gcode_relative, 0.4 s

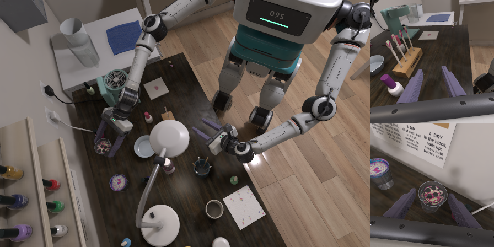R 761 -438 62, 74 -20 -64, -26 -97 0, 86. L 487 -118 52, -30 -81 -50, -94 34 0, 50. Base. Camera 858 41 994, -34 -21 -91, -46 89 -4

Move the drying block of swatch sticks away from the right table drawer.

T1 G91 G1 X-45.8 Y16.4 Z51.9 A-1.1 B2.7 C1.9 S67.6
